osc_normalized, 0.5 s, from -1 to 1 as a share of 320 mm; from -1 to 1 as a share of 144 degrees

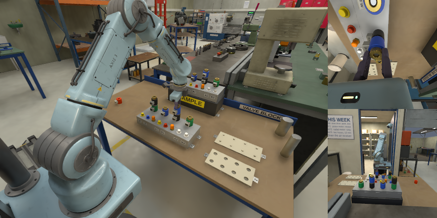R 591 4 157, 0 0 -100, 98 20 0, 27. Base. Camera -3 -343 572, 67 50 -55, 60 -80 0

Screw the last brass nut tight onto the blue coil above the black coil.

[-0.016, -0.039, -0.001, 0.001, 0.001, -0.398, 1.00, 0.000, 0.000, 0.000]
